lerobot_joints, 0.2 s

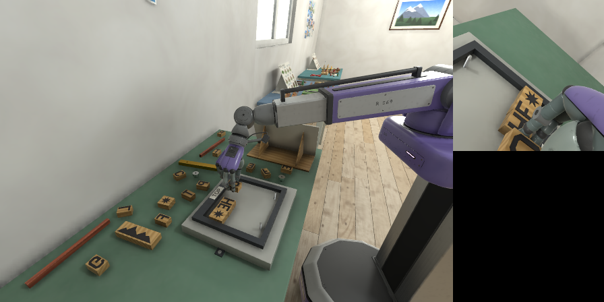R joints -4 80 132 37 -67 -77, 676 156 86, 0 1 -100, 34 94 1, 26, tips 15 24 122, 24 65 123, 6 66 122, -8 29 65, -17 31 57. Torso joints 714. Base. Camera 609 737 536, 13 -87 -48, -99 -15 -1
{"j1.pos": -4.2, "j2.pos": 79.9, "j3.pos": 132.3, "j4.pos": 37.0, "j5.pos": -67.5, "j6.pos": -76.6, "grip.pos": 28, "thumb_x.pos": 15.0, "thumb_y.pos": 24.3, "thumb_z.pos": 122.1, "index_x.pos": 24.4, "index_y.pos": 64.7, "index_z.pos": 123.0, "middle_x.pos": 6.0, "middle_y.pos": 65.6, "middle_z.pos": 122.5, "ring_x.pos": -7.8, "ring_y.pos": 28.5, "ring_z.pos": 64.5, "little_x.pos": -17.2, "little_y.pos": 31.0, "little_z.pos": 56.8, "t1.pos": 713.5, "forward.pos": 0.0, "left.pos": 0.0, "turn_left.pos": 0.0}

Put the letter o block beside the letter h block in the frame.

{"j1.pos": -3.6, "j2.pos": 79.7, "j3.pos": 135.1, "j4.pos": 37.0, "j5.pos": -68.8, "j6.pos": -78.0, "grip.pos": 12, "thumb_x.pos": 16.9, "thumb_y.pos": 44.2, "thumb_z.pos": 116.0, "index_x.pos": 22.7, "index_y.pos": 53.5, "index_z.pos": 120.3, "middle_x.pos": 5.4, "middle_y.pos": 57.4, "middle_z.pos": 118.8, "ring_x.pos": -7.9, "ring_y.pos": 28.6, "ring_z.pos": 63.4, "little_x.pos": -16.6, "little_y.pos": 30.3, "little_z.pos": 57.6, "t1.pos": 713.5, "forward.pos": -0.1, "left.pos": 0.0, "turn_left.pos": 0.0}
